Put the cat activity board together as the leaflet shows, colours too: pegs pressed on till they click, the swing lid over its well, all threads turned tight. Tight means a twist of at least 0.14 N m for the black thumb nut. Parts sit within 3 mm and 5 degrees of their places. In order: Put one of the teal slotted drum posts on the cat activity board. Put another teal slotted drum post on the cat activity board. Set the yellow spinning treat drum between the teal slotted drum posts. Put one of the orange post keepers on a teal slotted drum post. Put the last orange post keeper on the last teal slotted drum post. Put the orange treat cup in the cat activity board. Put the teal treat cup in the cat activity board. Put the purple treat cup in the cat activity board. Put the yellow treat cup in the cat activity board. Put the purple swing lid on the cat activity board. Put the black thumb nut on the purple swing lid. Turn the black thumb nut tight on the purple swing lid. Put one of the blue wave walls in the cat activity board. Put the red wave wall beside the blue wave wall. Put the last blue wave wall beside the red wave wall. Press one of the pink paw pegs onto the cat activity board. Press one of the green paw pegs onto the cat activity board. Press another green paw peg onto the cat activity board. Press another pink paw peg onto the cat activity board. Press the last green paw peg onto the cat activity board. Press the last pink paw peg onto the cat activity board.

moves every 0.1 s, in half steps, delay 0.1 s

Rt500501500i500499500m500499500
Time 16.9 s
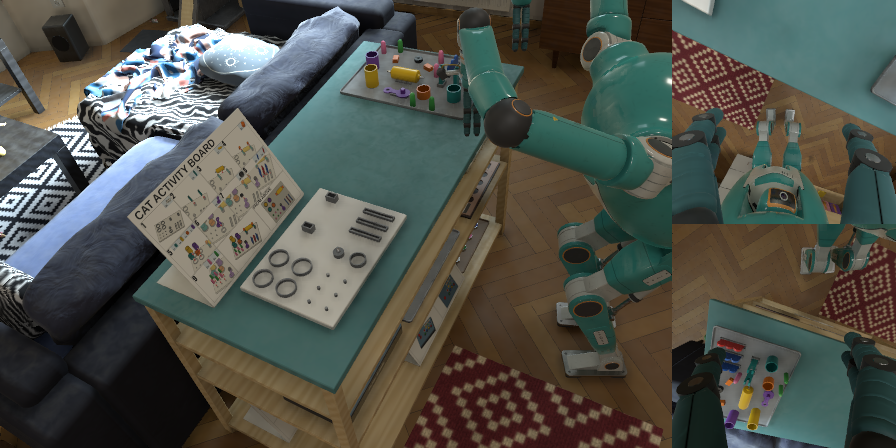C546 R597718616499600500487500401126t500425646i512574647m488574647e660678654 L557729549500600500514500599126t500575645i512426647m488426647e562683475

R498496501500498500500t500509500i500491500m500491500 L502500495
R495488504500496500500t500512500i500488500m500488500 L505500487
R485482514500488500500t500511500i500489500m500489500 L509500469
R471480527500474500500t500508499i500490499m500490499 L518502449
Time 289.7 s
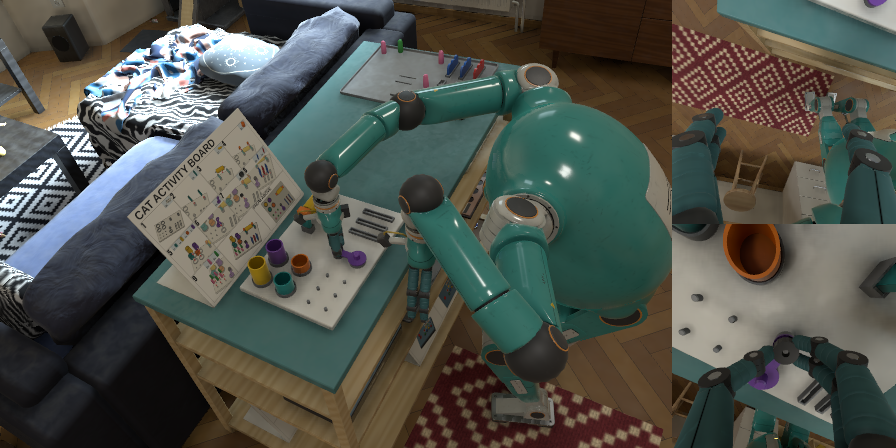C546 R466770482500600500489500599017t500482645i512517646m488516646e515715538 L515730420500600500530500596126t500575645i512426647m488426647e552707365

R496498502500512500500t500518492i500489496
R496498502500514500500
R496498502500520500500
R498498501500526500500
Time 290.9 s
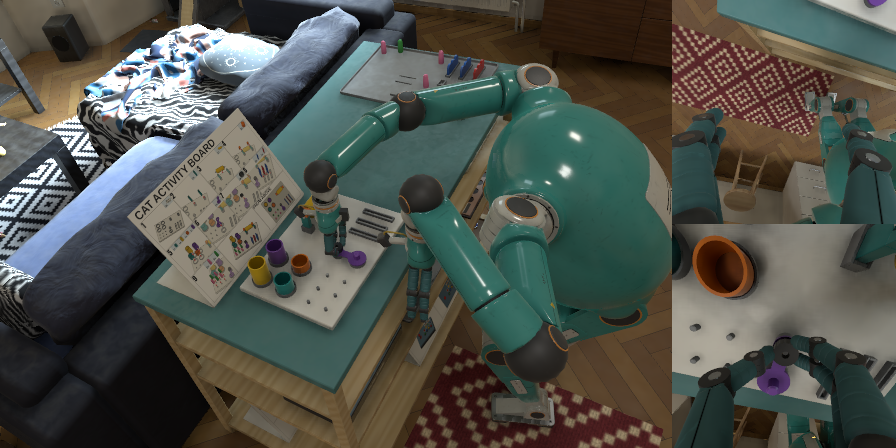C546 R465770482500600500520500598017t500483645i512515645m488517647e515716537 L515730420500600500530500596126t500575645i512426647m488426647e552707365

R500498500500512500500
R500498500500512500500
R500498500500512500500
R500500500500500500500
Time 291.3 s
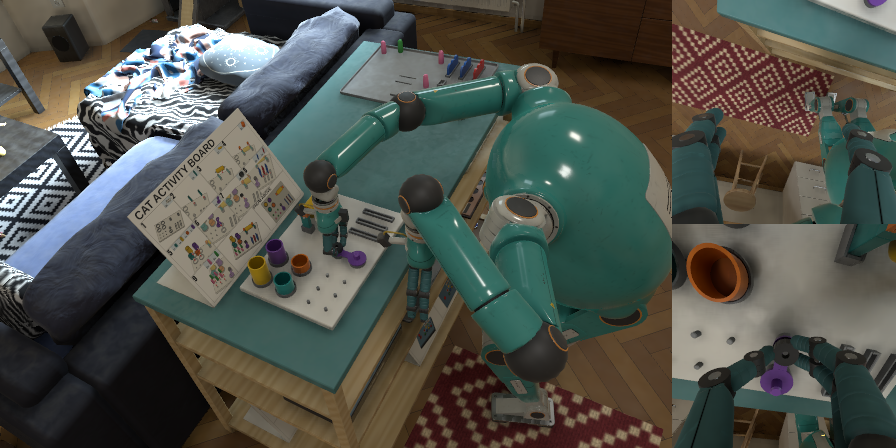C546 R465770482500600500528500596016t500483645i512515645m488517647e515716537 L515730420500600500530500596126t500575645i512426647m488426647e552707365

Ri500492497m500484494
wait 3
Rt500517493
Rt500508497i500496499m500492498
Rt500499500i500501500m500500501
Rt500498500i500502500m500502500
Rt500497500i500503500m500503500
Rt500497500i500503500m500503499
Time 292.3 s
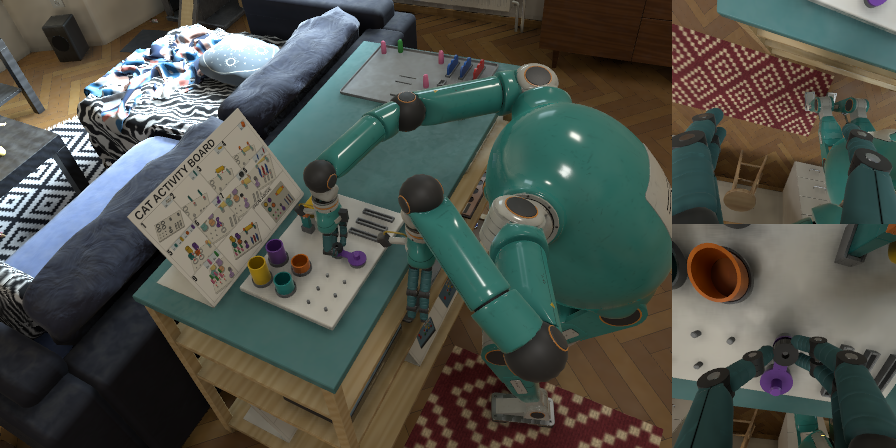C546 R465770482500600500527500596020t500481645i512516646m488518647e515716537 L515730420500600500530500596126t500575645i512426647m488426647e552707365

R500498500t500498500
R500492500t500499500i500502500
R500480500m500502500
R503466505t500499500i500502500
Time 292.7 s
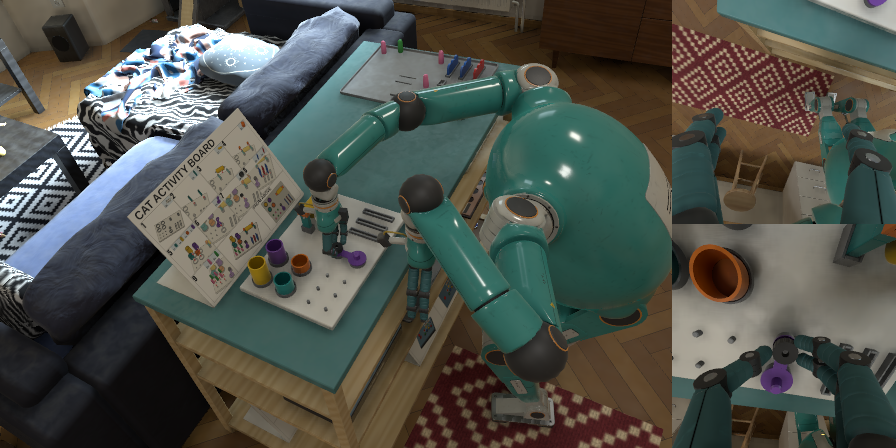C546 R465769482500600500527500596025t500478645i512519646m488521647e515715537 L515730420500600500530500596126t500575645i512426647m488426647e552707365

R505456515500498500500i500502500
R511458537500492500500i500502501
R517466563500488500500
R526480590500486500500t500499501e492490613
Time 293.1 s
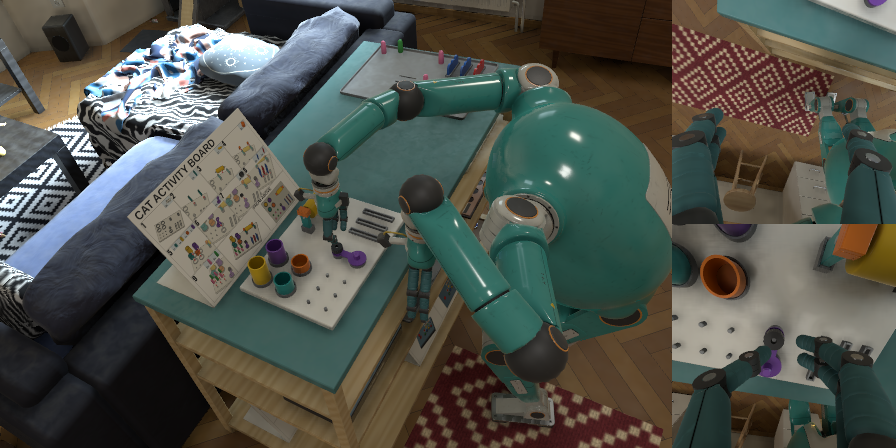C546 R467760488499600500523500597028t500477645i512521646m488522647e515711542 L515730420500600500530500596126t500575645i512426647m488426647e552707365

R532490607499482498500i500501500e503494625
R539496617501480497500e510500631
R540500619501478497500e522506627
R542500619501478497500e533506622
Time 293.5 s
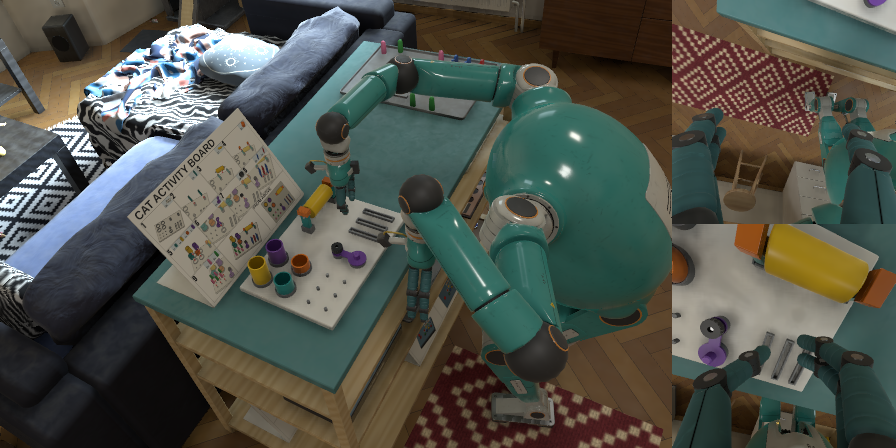C546 R474758511499600500510500600029t500476646i512522647m488522647e515710569 L515730420500600500530500596126t500575645i512426647m488426647e552707365

R542502619501478497500e542504615
R544500619501478497500
R546500618499478498500
R548500617499478498500
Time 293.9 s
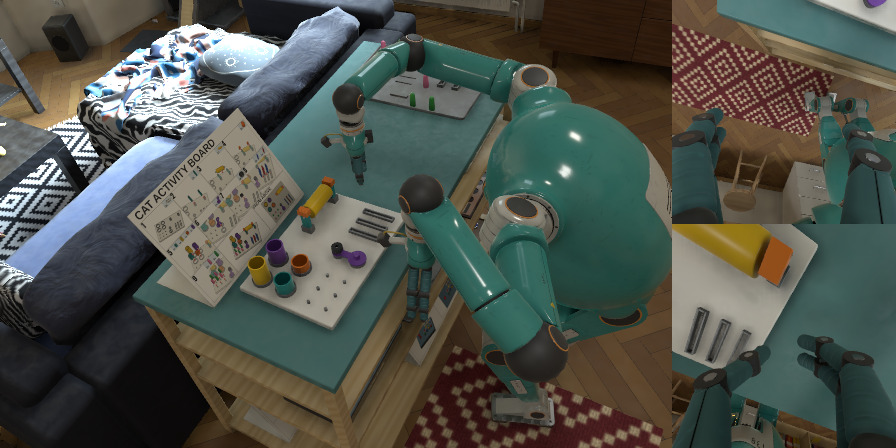C546 R483758536500600500493500600029t500476646i512523647m488522647e524711594 L515730420500600500530500596126t500575645i512426647m488426647e552707365

R547500615501478497500
R549500614502478499500
R550500613502478499500
R553500614501478497500e598494573
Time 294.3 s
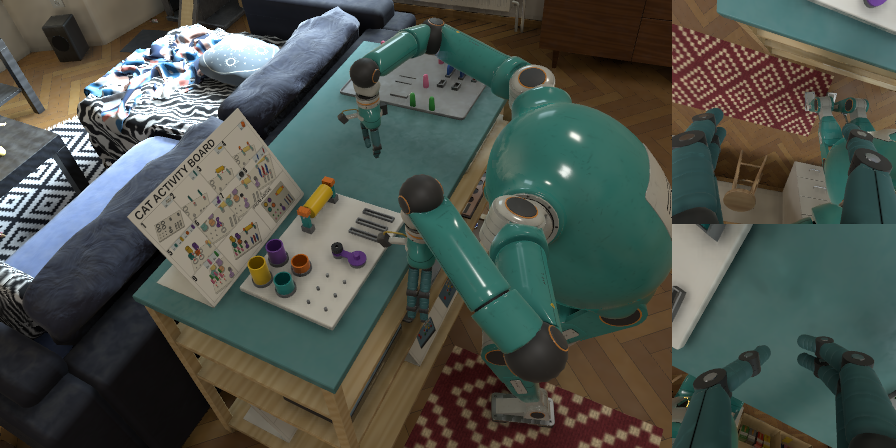C546 R494758561499600500477500597029t500476646i512523647m488522647e540713615 L515730420500600500530500596126t500575645i512426647m488426647e552707365

R553500614499480498500e601490562
R554500612499480498500e607492555
R556500611501478497500e605488542
R556500611502478499500
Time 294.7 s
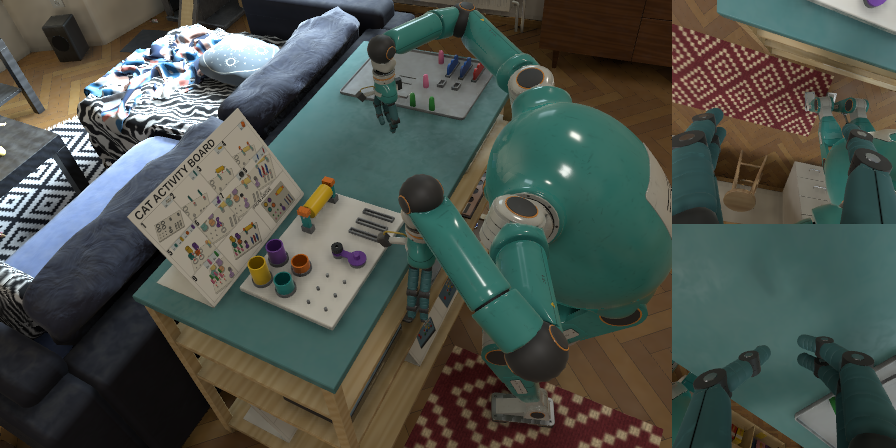C546 R506758586500600500462500592029t500476646i512523647m488522647e562712629 L515730420500600500530500596126t500575645i512426647m488426647e552707365

R558500610500478500500
R559500609500478500500
R561500608500478500500
R563500607499478498500
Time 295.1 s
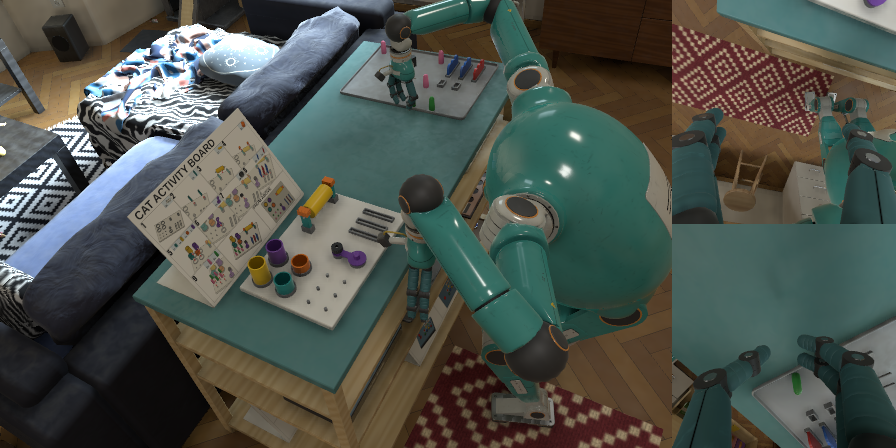C546 R518758610500600500447500585029t500476646i512523647m488522647e586708634 L515730420500600500530500596126t500575645i512426647m488426647e552707365

R563500607499478498500
R563500607500478500500
R567500605502478499500
R568500605502478499500
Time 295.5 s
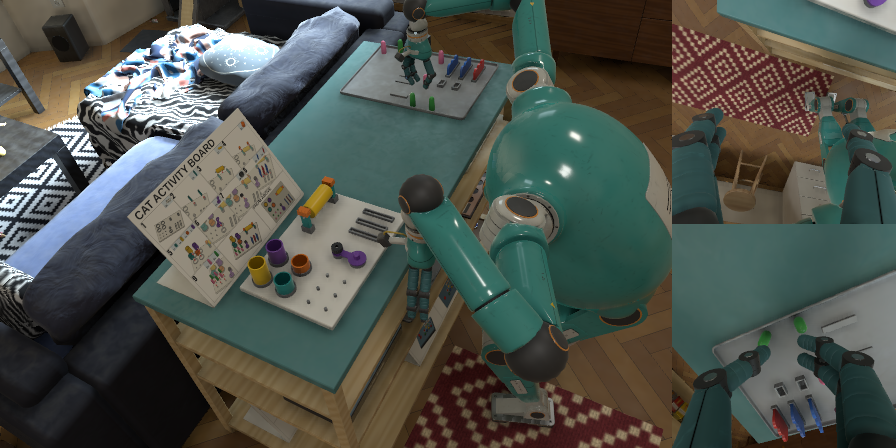C546 R532758633500600500434500575029t500476646i512523647m488522647e605702633 L515730420500600500530500596126t500575645i512426647m488426647e552707365

R568500603500476500500e548486484
R568500603500476500500e540494487
R569500602501478502500
R568502598501480502500
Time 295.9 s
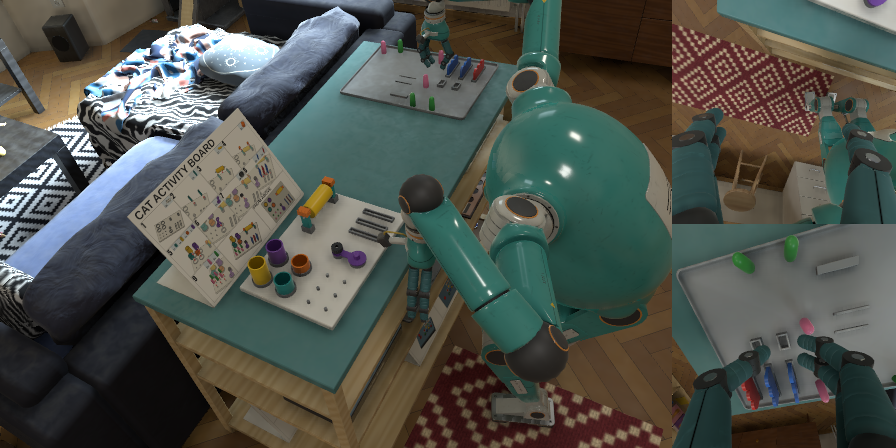C546 R547758656500600500423500563029t500476646i512523647m488522647e616699629 L515730420500600500530500596126t500575645i512426647m488426647e552707365

R563506589502480499500
R553514572502484499500
R539522552502488499500
R522522532502492499500
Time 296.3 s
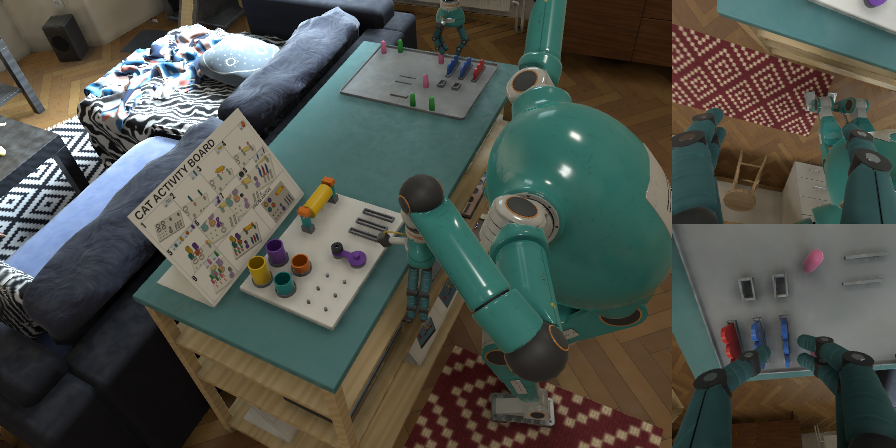C546 R560760674500600500415500553029t500476646i512523647m488522647e619698628 L515730420500600500530500596126t500575645i512426647m488426647e552707365

R509518514
R504512503
R500506500500500500500
hold
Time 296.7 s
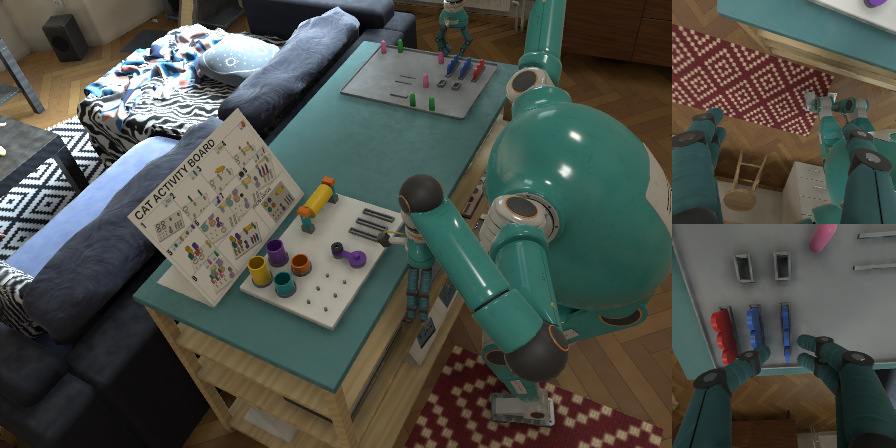C546 R562763677500600501414500551029t500476646i512523647m488522647e619698628 L515730420500600500530500596126t500575645i512426647m488426647e552707365

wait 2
Rt500506500i500495500m500495500
R500502500
R497508499i500495500m500495500
R493516499501498502500t500503499i500498500
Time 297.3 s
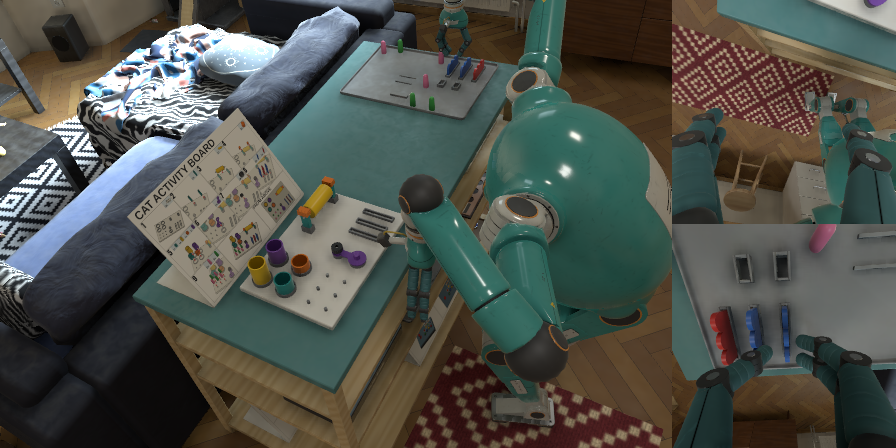C546 R562764677500600501414500551023t500480646i512520647m488520647e619698628 L515730420500600500530500596126t500575645i512426647m488426647e552707365

R494530501t500507498i500496499m500495499
R498540501t500501500i500499500m500499500
R500536500t500499500
R500524500
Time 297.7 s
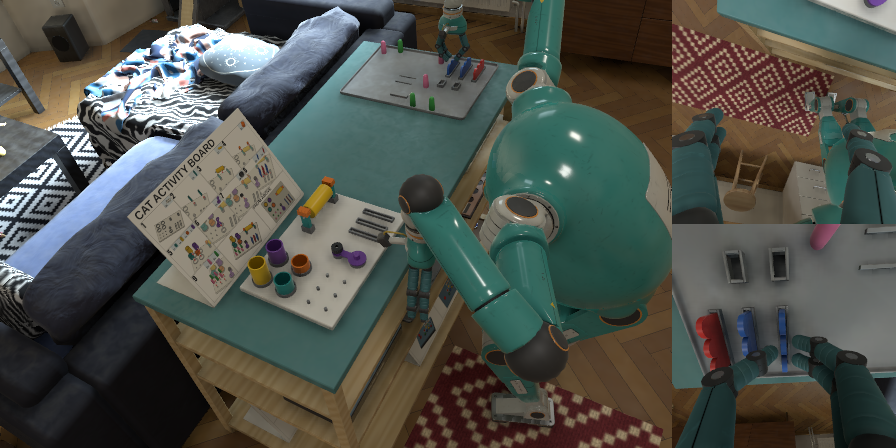C546 R561769677499600501413499550013t500486645i512516646m488515646e618699628 L515730420500600500530500596126t500575645i512426647m488426647e552707365

R500512500
hold
hold
hold
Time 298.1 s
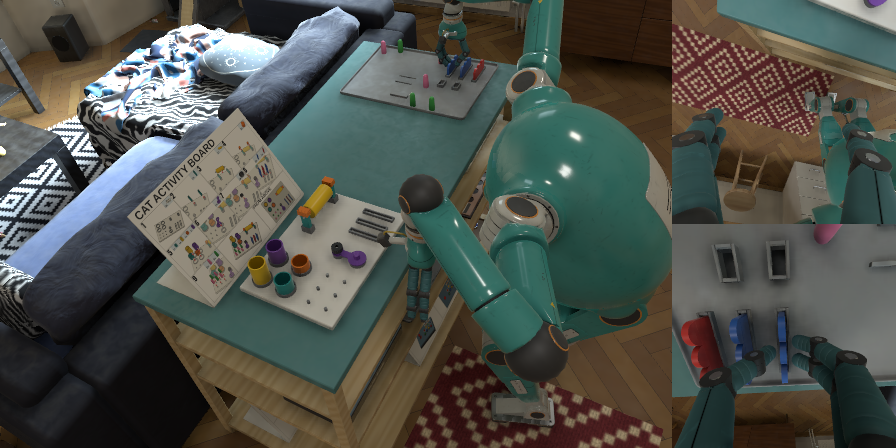C546 R561773677499600501413499550017t500483645i512517646m488516647e618699629 L515730420500600500530500596126t500575645i512426647m488426647e552707365

R500500500
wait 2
Rt500504500i500495500m500495500
R502500499
Rt500504500m500495500
Rt500504500i500495500m500495500
Rt500504500i500495500m500495500
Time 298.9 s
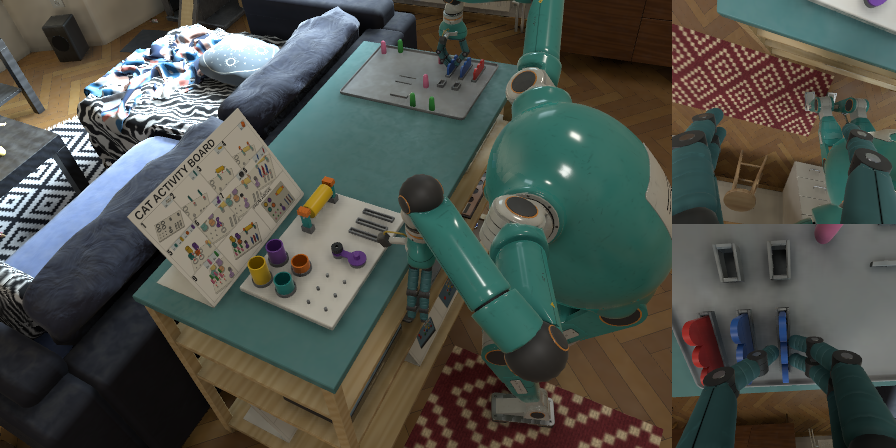C546 R561773676499600501413499550008t500487645i512512646m488512647e618699628 L515730420500600500530500596126t500575645i512426647m488426647e552707365

Rt500504500i500495500m500495500
Rt500500501i500499500m500499500
R500498500t500505498i500496498m500496498
R500492500t500511495i500492496m500492496
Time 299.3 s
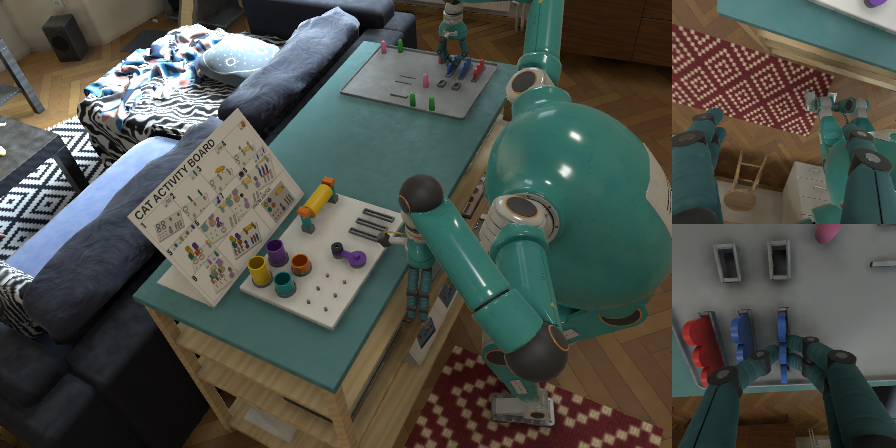C546 R561773676499600501413499550005t500488646i512510647m488509647e618699628 L515730420500600500530500596126t500575645i512426647m488426647e552707365

R498482501t500516492i500489495m500488495
R496464497m500489495
R494448492500498500500i500489495m500488495
R482442476500492500500
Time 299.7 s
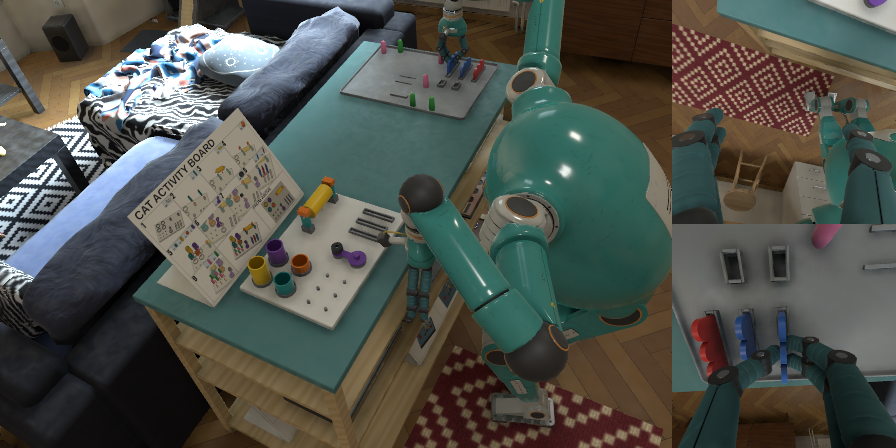C546 R561767676499600501413499550002t500490645i512509646m488508647e619698628 L515730420500600500530500596126t500575645i512426647m488426647e552707365

R465444455500488500500e501504502
R447452432500482500500
R434464414500476500500
R429478403499472498500
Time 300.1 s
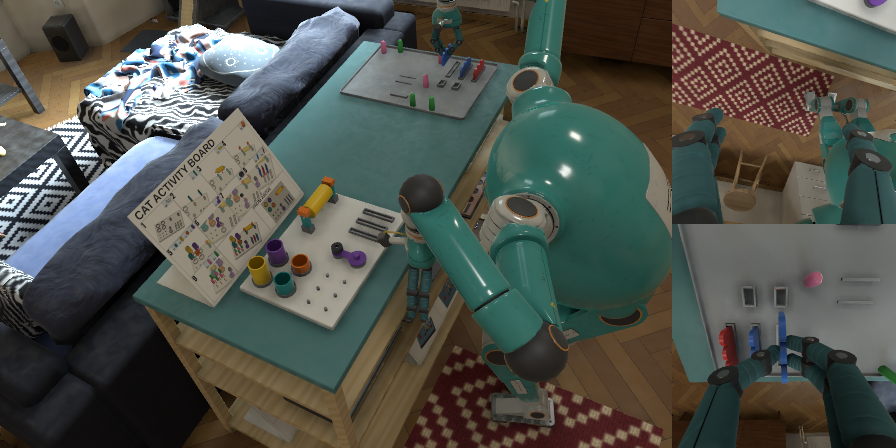C546 R552756665499600502408498540002t500490645i512509646m488508647e618699628 L515730420500600500530500596126t500575645i512426647m488426647e552707365

R429488399497472499500
R428496397498472501500
R432498395500472500500
R432500393500472500500
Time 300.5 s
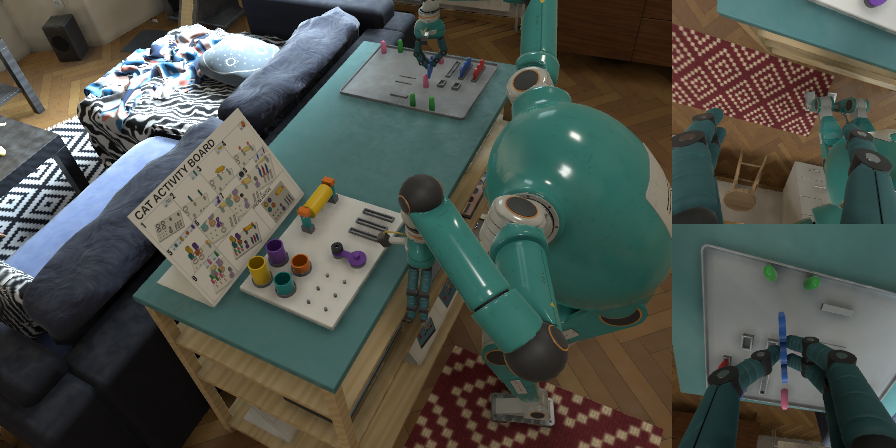C546 R538754646499600501403499523002t500490645i512509646m488508647e612700630 L515730420500600500530500596126t500575645i512426647m488426647e552707365

R434500392498470501500
R436500391498470501500
R438500390498472501500
R441500388500472500500e408518502
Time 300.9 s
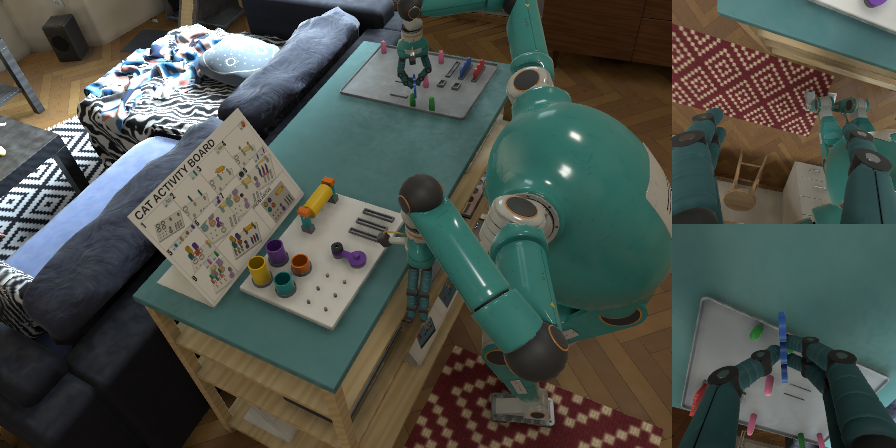C546 R524754622499600501400499501002t500490645i512509646m488508647e598704634 L515730420500600500530500596126t500575645i512426647m488426647e552707365

R444500389500472500500
R445500387500472500500
R447502386498470501500
R449500385498470501500
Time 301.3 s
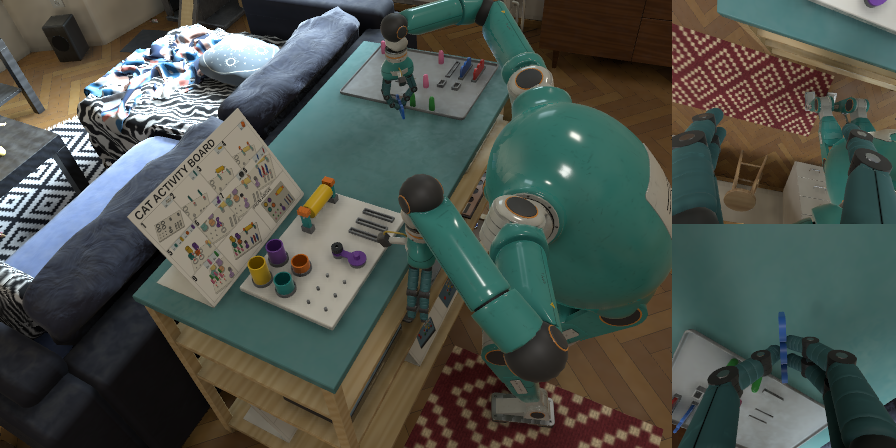C546 R512754597499600501402499480002t500490645i512509646m488508647e577709633 L515730420500600500530500596126t500575645i512426647m488426647e552707365

R452498383498472501500e396508459
R454500382500472500500e398502450
R456500381500472500500
R459500380498470501500
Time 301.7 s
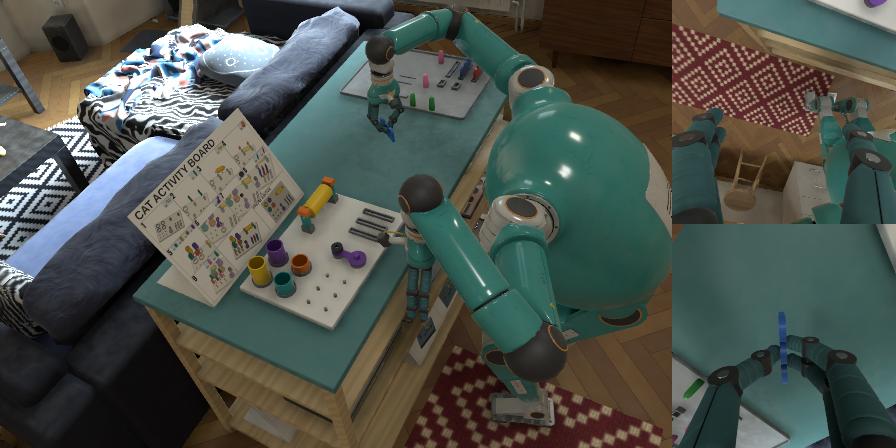C546 R500754569499600500410499457002t500490645i512509646m488508647e547711621 L515730420500600500530500596126t500575645i512426647m488426647e552707365

R462500381498470501500
R464500380499472503500
R466500379501472502500e423496411
R467500378500472500500e433492403
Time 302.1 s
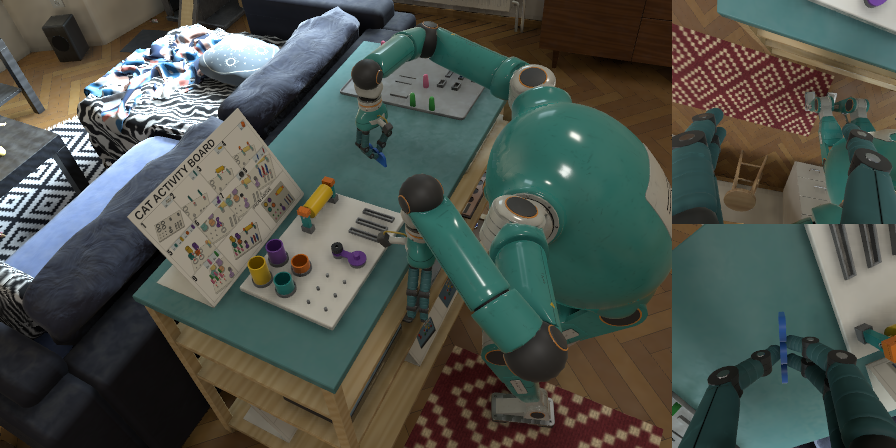C546 R493754546498600499420498440002t500490645i512509646m488508647e533712607 L515730420500600500530500596126t500575645i512426647m488426647e552707365

R471500376498472501500e442492399
R474502377498472501500
R475506379498472501500
R479516388498474501500
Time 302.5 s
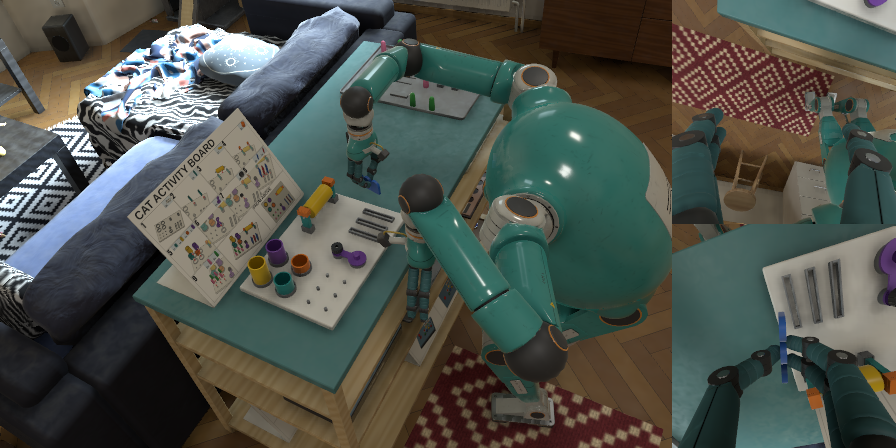C546 R486754519499600499434498425002t500490645i512509646m488508647e520711585 L515730420500600500530500596126t500575645i512426647m488426647e552707365

R484526403499478503500
R490538434499484503500
R494544461498490501500
R496538482
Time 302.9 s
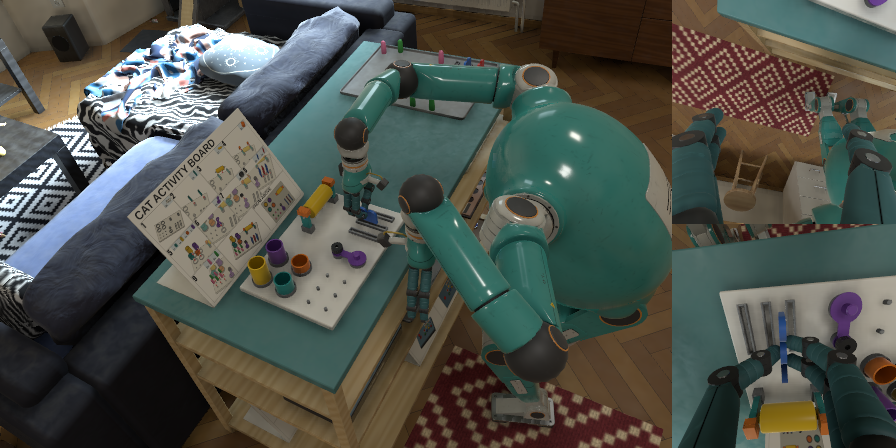C546 R483759499498600499447498415002t500490645i512509646m488508647e514713566 L515730420500600500530500596126t500575645i512426647m488426647e552707365

R499524494
R500512500
R501506502
hold
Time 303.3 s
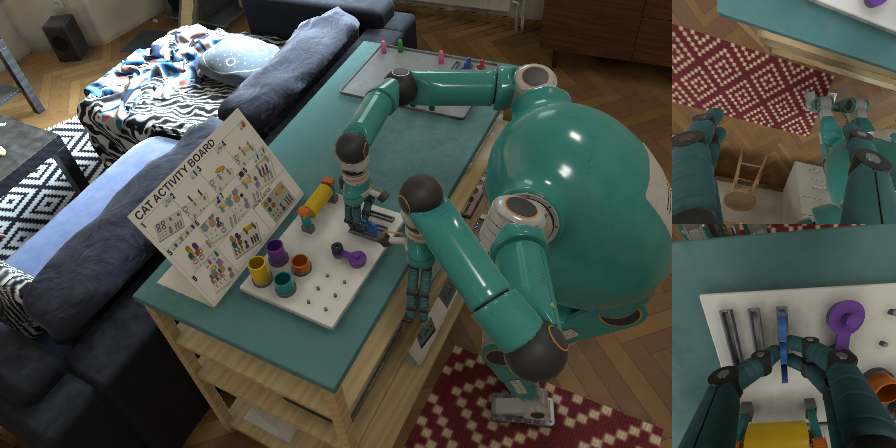C546 R482765496498600498449497414002t500490645i512509646m488508647e514717565 L515730420500600500530500596126t500575645i512426647m488426647e552707365

R500500500
hold
hold
R500502500e502492504
R500504500499498503500e502496508
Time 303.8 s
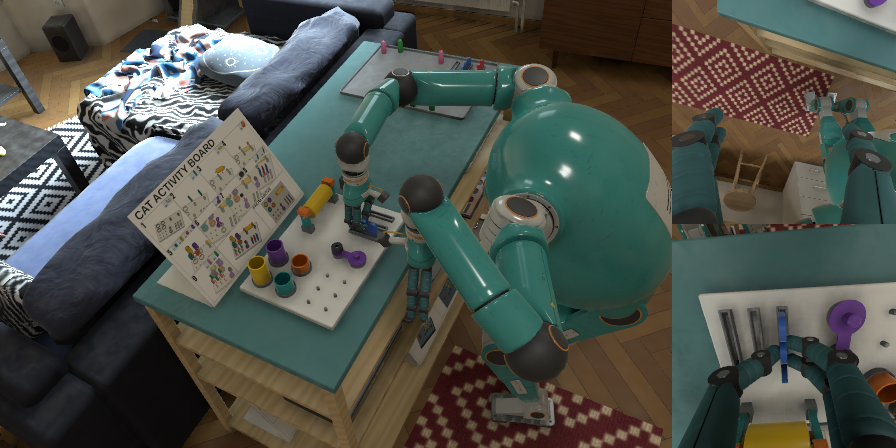C546 R482765496498600498449497414002t500490645i512509646m488508647e514717565 L515730420500600500530500596126t500575645i512426647m488426647e552707365

R502506499498498505500
R501506497495498504500
R499506498
R500510500498498501500
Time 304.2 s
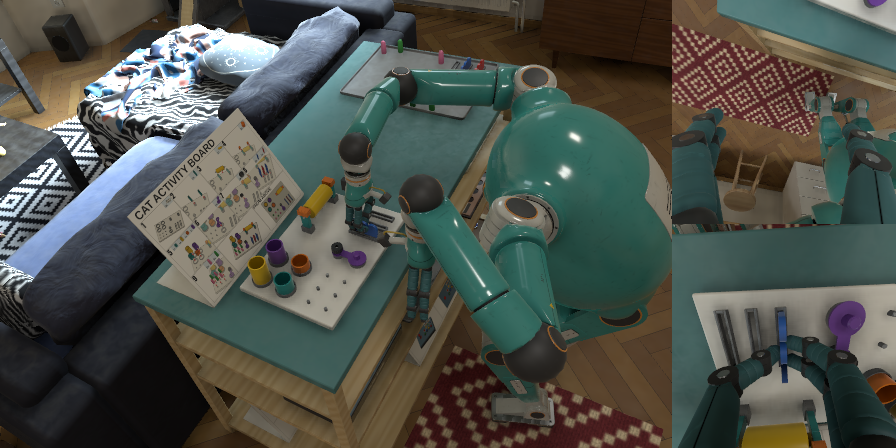C546 R482767496496600496450494414002t500490645i512509646m488508647e514717566 L515730420500600500530500596126t500575645i512426647m488426647e551708365

R500510500
R500508500
R500508500
R499508498
